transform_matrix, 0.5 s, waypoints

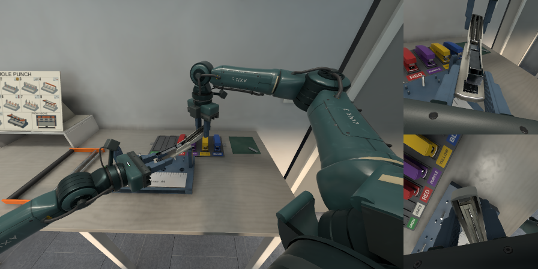R 485 -262 1066, 0 -1 -100, -97 -25 0, 30. L 441 -97 1043, 25 -95 -19, -97 -26 0, 34. Base. Camera 107 -44 1344, 72 -41 -55, -49 -87 0
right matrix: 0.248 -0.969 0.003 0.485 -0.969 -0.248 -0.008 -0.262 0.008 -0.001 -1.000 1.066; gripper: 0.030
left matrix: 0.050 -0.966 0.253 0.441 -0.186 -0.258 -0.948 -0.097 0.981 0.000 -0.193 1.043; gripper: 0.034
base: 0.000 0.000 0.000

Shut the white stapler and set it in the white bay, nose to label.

right matrix: 0.247 -0.969 0.005 0.481 -0.969 -0.247 -0.006 -0.248 0.007 -0.004 -1.000 1.101; gripper: 0.026
left matrix: 0.048 -0.967 0.250 0.440 -0.185 -0.255 -0.949 -0.097 0.982 -0.001 -0.191 1.044; gripper: 0.020
